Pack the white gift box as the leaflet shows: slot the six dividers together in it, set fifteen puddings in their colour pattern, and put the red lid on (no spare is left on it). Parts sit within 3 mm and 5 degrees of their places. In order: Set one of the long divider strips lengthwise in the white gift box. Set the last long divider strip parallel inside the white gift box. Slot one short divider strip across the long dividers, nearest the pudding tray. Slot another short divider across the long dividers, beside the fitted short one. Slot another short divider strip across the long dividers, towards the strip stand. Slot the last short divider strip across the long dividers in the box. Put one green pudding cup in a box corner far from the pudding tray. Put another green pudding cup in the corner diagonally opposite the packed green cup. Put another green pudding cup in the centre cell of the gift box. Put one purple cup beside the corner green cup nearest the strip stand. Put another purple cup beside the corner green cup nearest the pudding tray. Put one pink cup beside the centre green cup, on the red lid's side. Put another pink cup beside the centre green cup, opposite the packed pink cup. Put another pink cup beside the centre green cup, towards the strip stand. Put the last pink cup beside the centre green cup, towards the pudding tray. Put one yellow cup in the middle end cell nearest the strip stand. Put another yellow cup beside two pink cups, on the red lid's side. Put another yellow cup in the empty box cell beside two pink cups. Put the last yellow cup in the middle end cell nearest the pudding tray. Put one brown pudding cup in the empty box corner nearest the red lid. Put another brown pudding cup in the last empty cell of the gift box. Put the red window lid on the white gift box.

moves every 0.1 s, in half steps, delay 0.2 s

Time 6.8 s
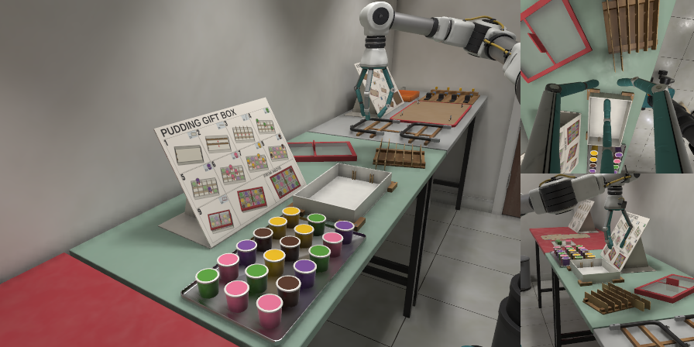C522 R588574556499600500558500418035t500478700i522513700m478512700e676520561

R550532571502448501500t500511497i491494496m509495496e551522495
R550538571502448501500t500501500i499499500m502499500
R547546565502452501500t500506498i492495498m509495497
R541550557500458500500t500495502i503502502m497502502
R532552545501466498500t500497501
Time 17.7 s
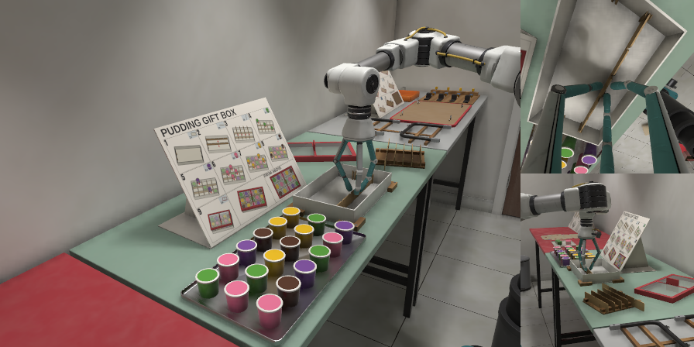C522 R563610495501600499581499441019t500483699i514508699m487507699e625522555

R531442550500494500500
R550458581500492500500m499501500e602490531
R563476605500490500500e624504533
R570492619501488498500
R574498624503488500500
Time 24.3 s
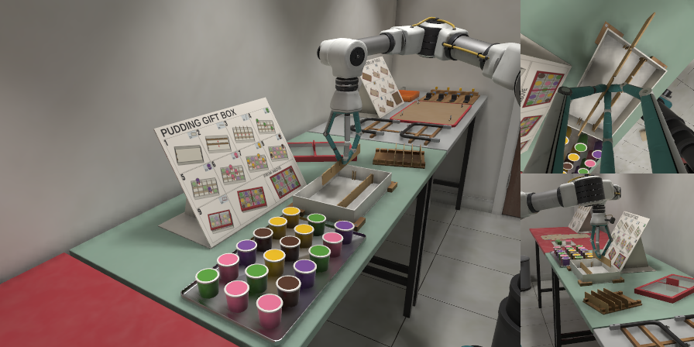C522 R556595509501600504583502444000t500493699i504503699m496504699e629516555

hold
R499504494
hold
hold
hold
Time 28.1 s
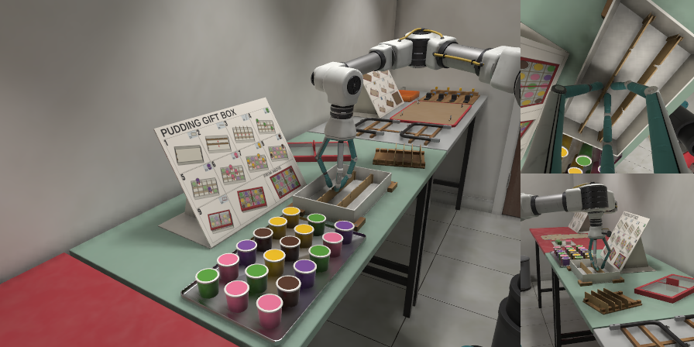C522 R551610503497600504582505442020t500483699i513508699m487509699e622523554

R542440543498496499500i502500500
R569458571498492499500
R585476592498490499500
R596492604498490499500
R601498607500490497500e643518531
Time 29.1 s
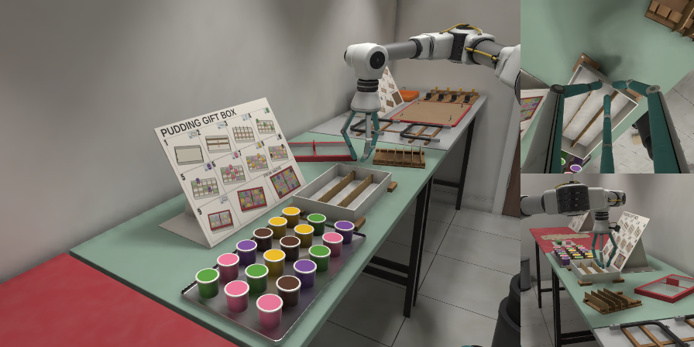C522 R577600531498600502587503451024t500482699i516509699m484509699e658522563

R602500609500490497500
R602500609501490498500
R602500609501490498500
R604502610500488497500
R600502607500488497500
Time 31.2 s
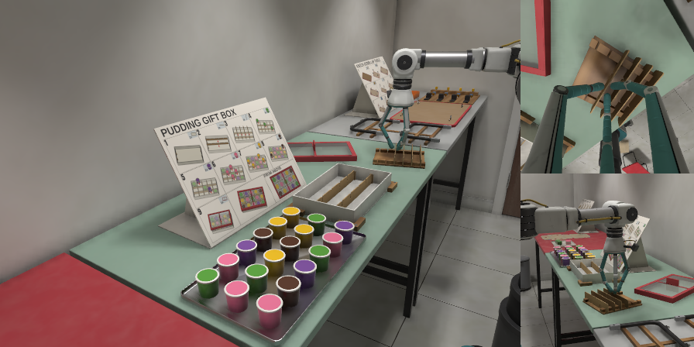C522 R618608576500600500594500465015t500487699i512507699m488507699e704535554

Rt500496501i505503502m496502502
Rt500497501
Ri502500502m498501502
Ri497498501m503498501
hold
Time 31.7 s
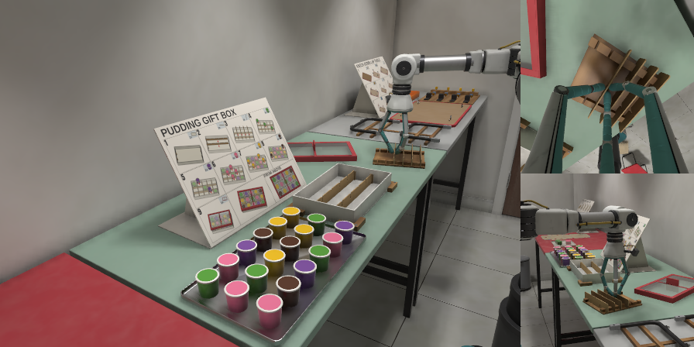C522 R618612576500600500594500466012t500487699i511507699m490506699e704536554

Ri495497500m504497500
Ri495497499m505497499
Ri498499499m501499499
Rt500506498i493496497m507496497
Rt500511496i487493494m513493494
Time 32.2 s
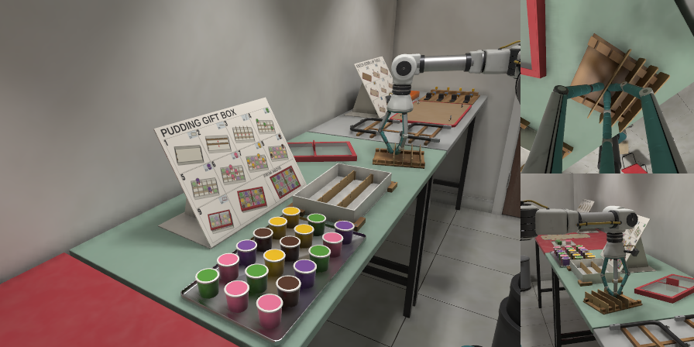C522 R618612576500600500594500466005t500487699i506503700m494503700e704536554

Rt500501500i499499500m501500500
Ri498499499m502499499
Rt500505499i491495497m509496497
Rt500511496i485491493m515492493
R501494498t500512495i483491492m517491492
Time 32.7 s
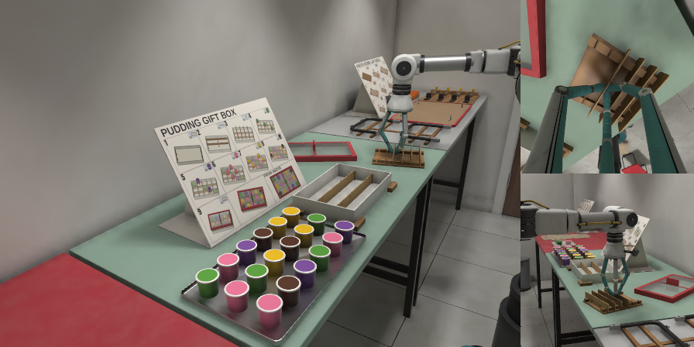C522 R618612576500600500594500466002t500489699i505502699m495503699e704536554

R501476498t500512496i483491492m517491492
R500450497t500511496
R495414491500498500500
R487394478500494500500
R464404449500482500500
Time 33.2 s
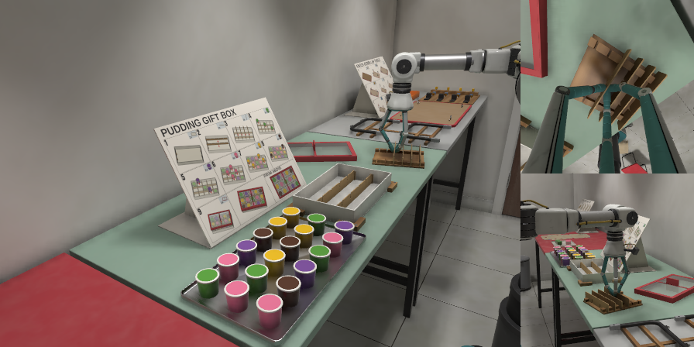C522 R618608577500600500594500466000t500491698i504502699m496502699e704535554

R440432419500470500500e454476521
R421464395497458500500e437472526
R411484382497454500500e427470528
R410494377497452500500e416472526
R408498376497452500500e406470525
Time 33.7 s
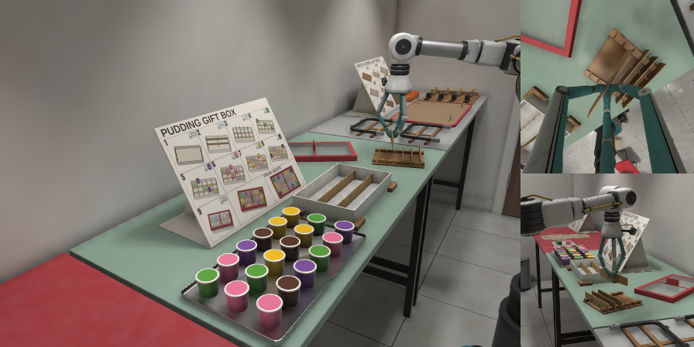C522 R608594565499600500598500482000t500491698i504502699m496502699e695531558

R408498376497452500500e395470522
R408498373496452502500e391472518
R408500373496452502500e385470513
R408500373496452502500
R408500376499450502500
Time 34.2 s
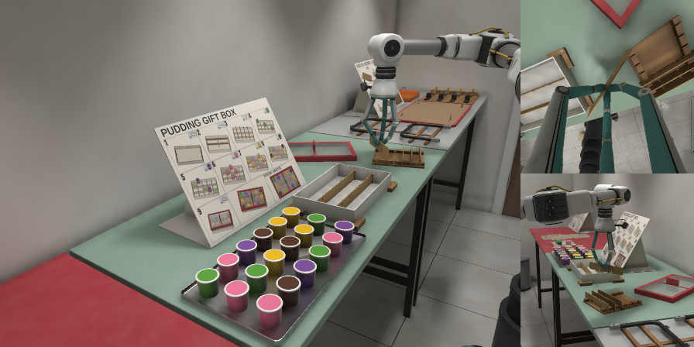C522 R590594541500600498599500514000t500491698i504502699m496502699e674524562

R406500375497450500500
R406500375497452500500
R406500375496452502500e360486477
R408500373496452502500e364486470
R408498373496452502500
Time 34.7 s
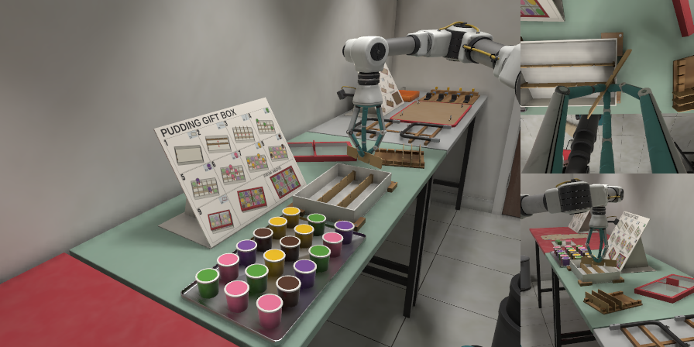C522 R572595517501600497589500545000t500491698i504502699m496502699e646520561

R406500375497452500500
R410500377497452500500
R416502385497456500500
R427504400499462502500
R449514426499472502500
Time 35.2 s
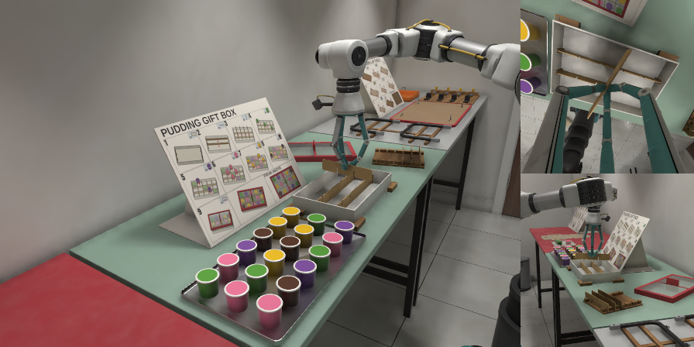C522 R554595494503600496570501571000t500491698i504502699m496502699e618518551

R469522453499482502500e456510474
R484520476
hold
hold
hold
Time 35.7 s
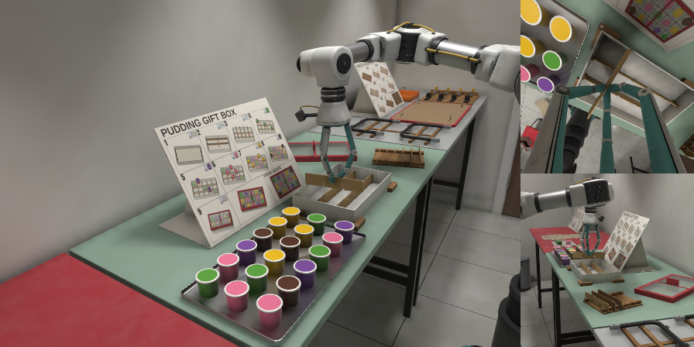C522 R545598482503600495558502581000t500491698i504502699m496502699e608519545

hold
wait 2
R501498496503498500500
R501500496507498498500
R502500494508496496500
R501502496508498496500
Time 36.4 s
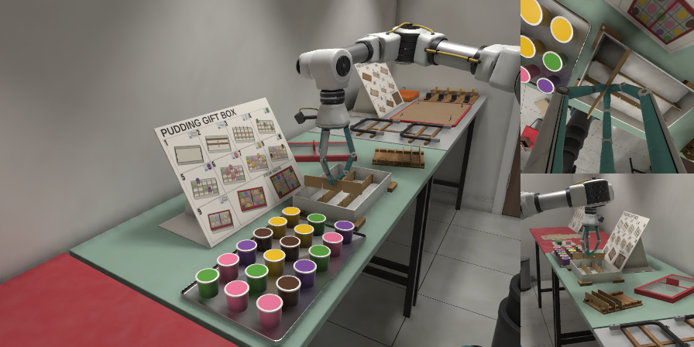C522 R545599482503600496558501582000t500491698i504502699m496502699e608519545

R501504496505498497500
R503506497
R501508498
R501510498
R500512497
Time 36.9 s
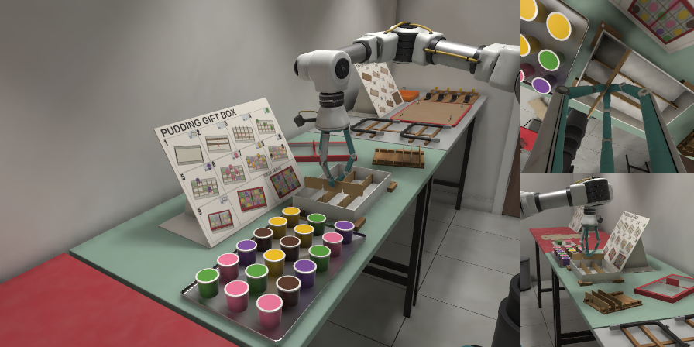C522 R545600482505600499557497582000t500491698i504502699m496502699e606519543

R498512499
R498510499
R497508500502500501500
R498508499503500503500
R500510497505500507500
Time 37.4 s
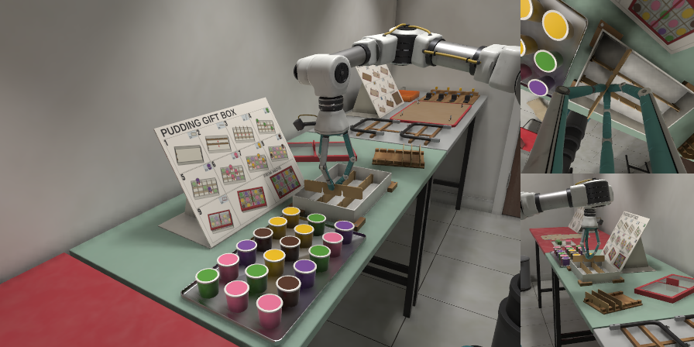C522 R545602482505600500556497582000t500491698i504502699m496502699e605520543

R504516495506500508500
R504522495
R504528495
R503532497
R501532496502500501500
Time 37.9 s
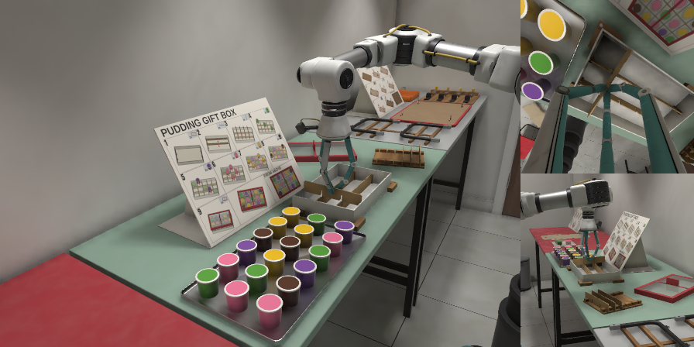C522 R545606482502600503557497582000t500491698i504502699m496502699e605521543

R503530497
R501526496
R500522497
R500514497
hold
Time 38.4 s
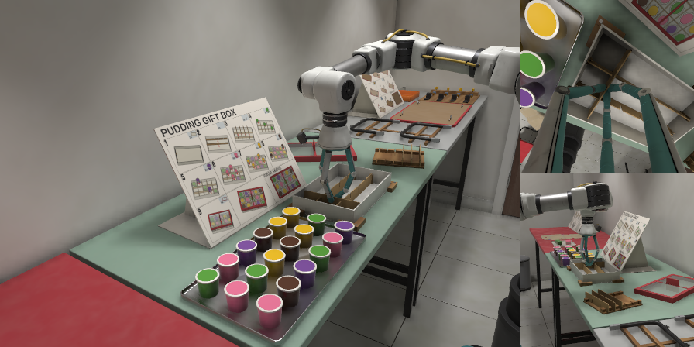C522 R545612482501600503557497582000t500491698i504502699m496502699e605523543

hold
hold
Rt500505498i491495496m509495496
R501498498t500499500i500500501m500500501
Ri501500500m499500500
Rt500499500i501501500m499501500
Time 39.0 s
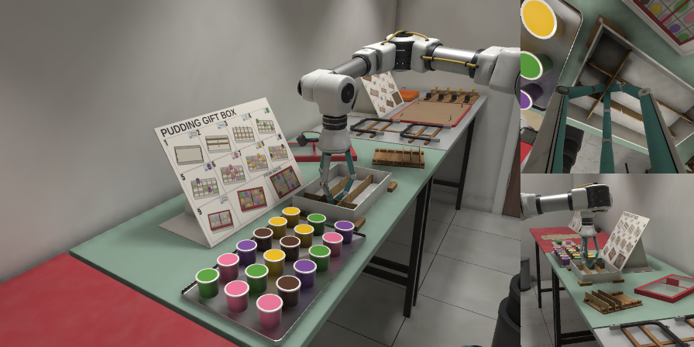C522 R545613482501600503557497582000t500490698i504502699m495502699e604524543

R501496498t500498500i502501499m498501499
R500494497t500498500
R500480497t500493501i509505500m492505500
R500466497
R500450497t500496501
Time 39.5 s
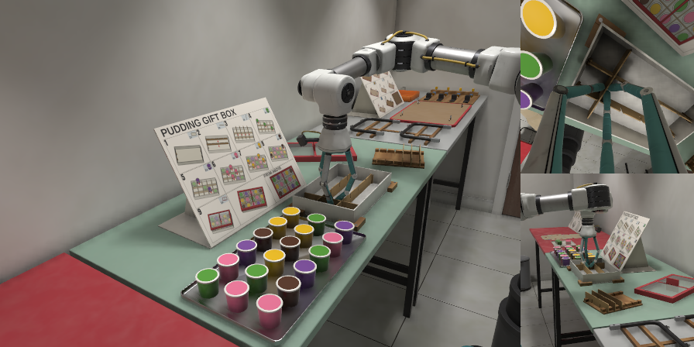C522 R545613482501600503557497582006t500487698i507504699m493504699e604524543

R504440501500502500500i503502500m497502500
R522438521500510500500e534468518
R541442545500518500500e561468536
R565458572500530500500
R582476592500538500500
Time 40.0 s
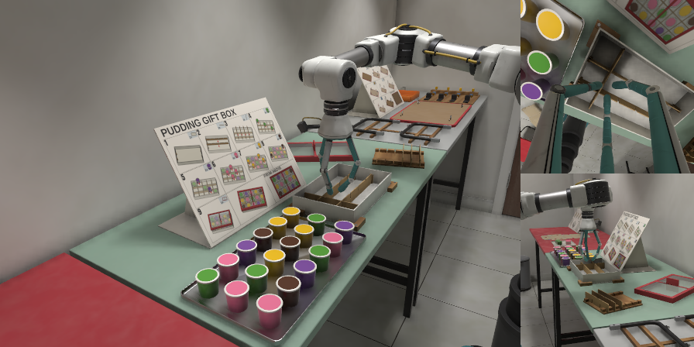C522 R547602485501600503560497580023t500482699i515509699m485509699e609518545

R593490604498544499500
R598498608498546499500
R599500609500546500500
R599500609500546500500e652514546
R599500609500546500500e655514536
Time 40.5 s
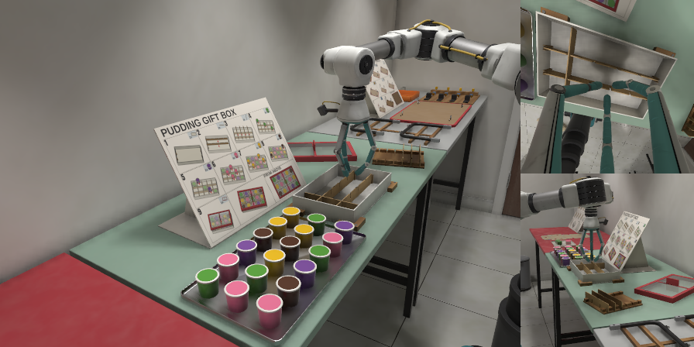C522 R564600505501600502579498561023t500482699i516509699m485509699e633519557

R599500609500548500500
R599500609500548500500
R599500609500548500500
R599502609500546500500
R598500611500546500500
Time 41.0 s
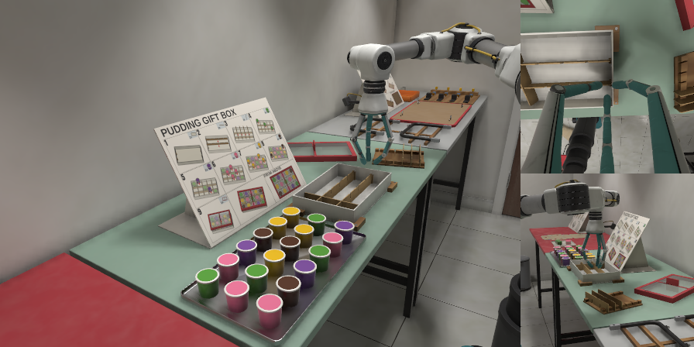C522 R581600524501600501593499536023t500482699i516509699m485509699e657521562

R599500609501546498500
R598500611501548498500
R599500609501548498500
R598500611500546500500
R599500609502546501500
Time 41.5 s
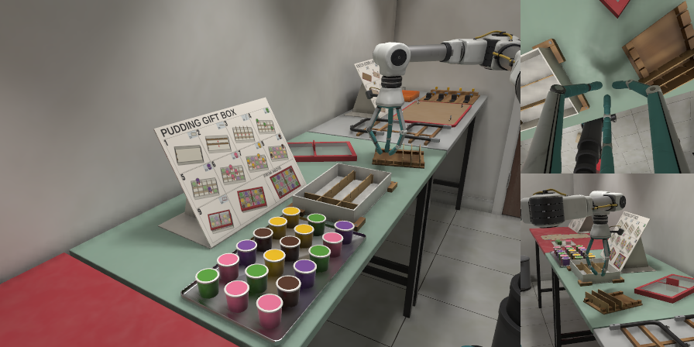C522 R602601549501600500600499502023t500482699i516509699m485509699e690530560

R598500608502546501500
R590502598503542500500
R577504585501536498500
R555514559501526498500
R535522537501516498500
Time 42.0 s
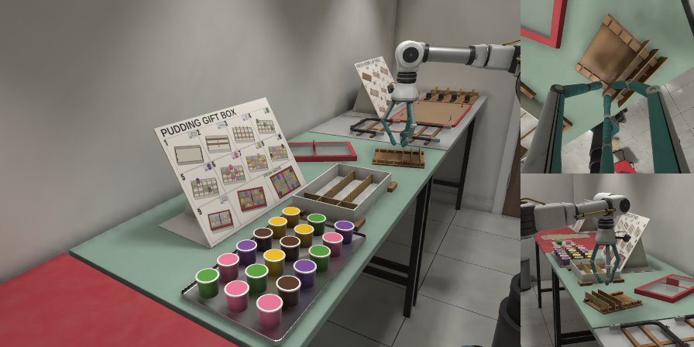C522 R620601569500600500596500473023t500482699i516509699m485509699e707535553

R517520517
hold
R503502500502502501500
hold
hold
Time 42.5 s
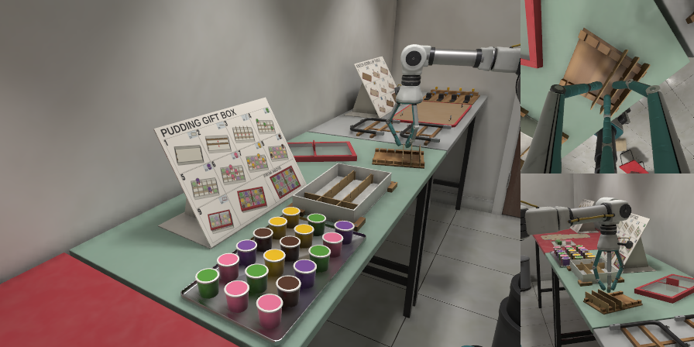C522 R624605574500600500594500466023t500482699i516509699m485509699e710536551

hold
R501506498t500502500i498499500m501499500
R500516500t500504500i496498500m503498500
R500526500t500504500
R498530499t500502499i498499499
R500530497t500507498i492495497m508496497
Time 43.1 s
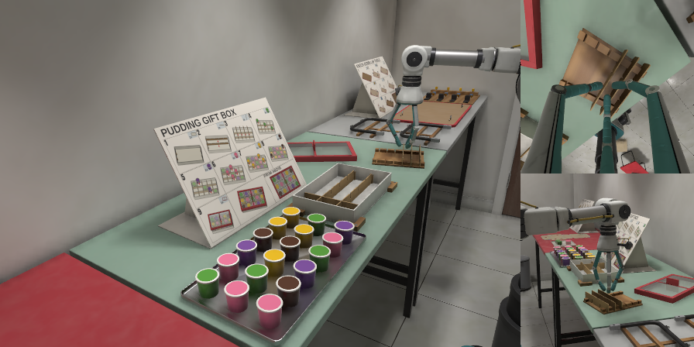C522 R625606574500600500594500465018t500485699i513508699m486508699e711536551

R501528498t500501500i499499500m501500500
R501518498500500500500t500504499i494497498m506497498
Rt500497501i504502502m497502502
R500502497
Rt500499501i502501502m498501502
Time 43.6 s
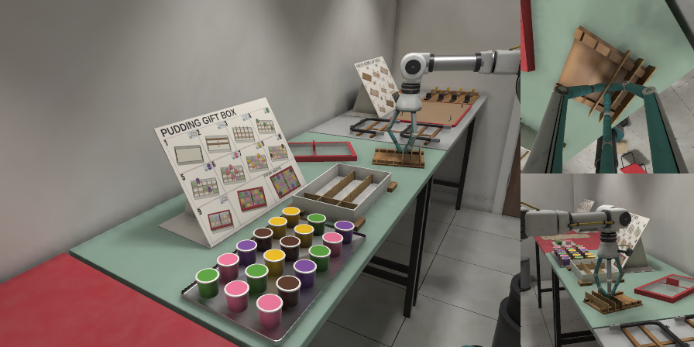C522 R625612574500600500594500465006t500490698i507504697m492505698e711537551

Rt500503501i497498501m503498501
hold
Rt500504500i496497500m505497500
Rt500506500i495497500m505497500
Rt500501500i499499500m505497500
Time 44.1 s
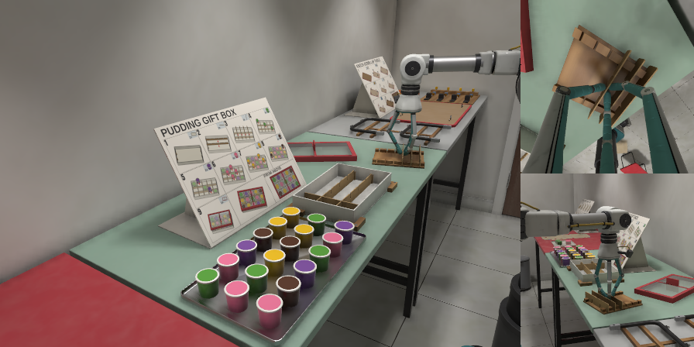C522 R624612574500600500594500465006t500490700i508505700m492505700e710537551

Rt500505498i493496497m506496497
Rt500510495i487492493m512492493
R500494497t500515494i482490491m516490491
R500474497i484490492
R500448497i484490492m516490492
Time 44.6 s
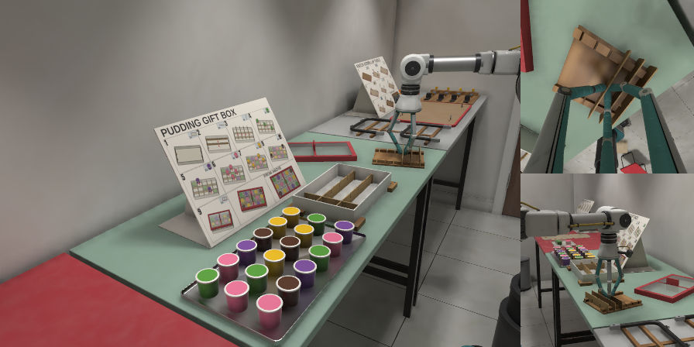C522 R624612574500600500594500465000t500492699i505503699m496503699e710537551

R495412491500498500500
R485392480500492500500
R460404451500478500500
R433434421500464500500
R413466398498454499500
